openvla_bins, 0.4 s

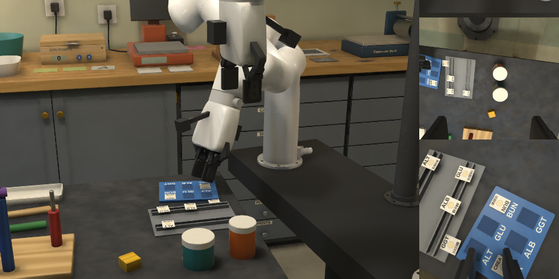R -11 67 1267, -29 96 3, -56 -20 80, 32. L 53 -88 967, 0 94 33, 34 31 -89, 89. Camera 536, 0 -94 -33

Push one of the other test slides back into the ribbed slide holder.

133 130 114 112 72 120 91 128 128 128 128 128 128 255
